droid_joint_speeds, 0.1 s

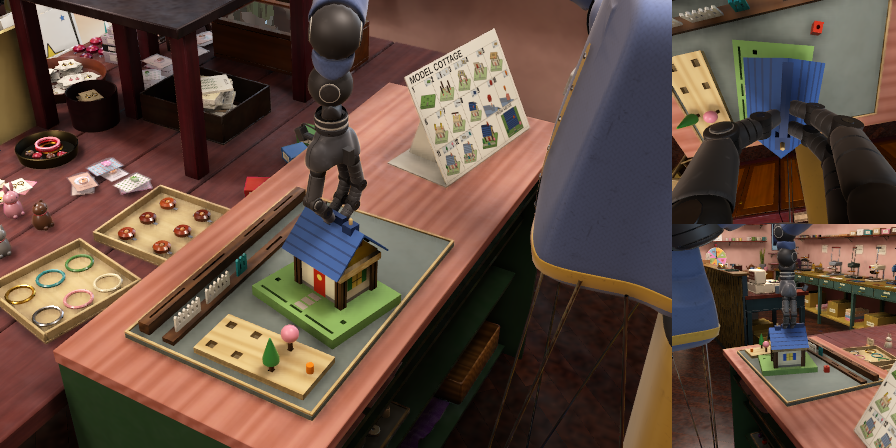R joints 112 13 -117 125 -62 7 -47, 545 27 208, -1 -3 -100, -43 -90 3, 5, tips 0 -14 176, 15 14 177, -15 14 177. Torso joints 829. Camera 95 1303 1107, 27 -78 -57, -94 -33 0

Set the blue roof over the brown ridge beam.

[-0.03, 0.00, -0.02, -0.01, 0.00, -0.03, -0.01, 1.00, 0.000, 0.000, 0.000, 0.000, 0.000, 0.000, 0.000, 0.000, 0.000, 0.000]
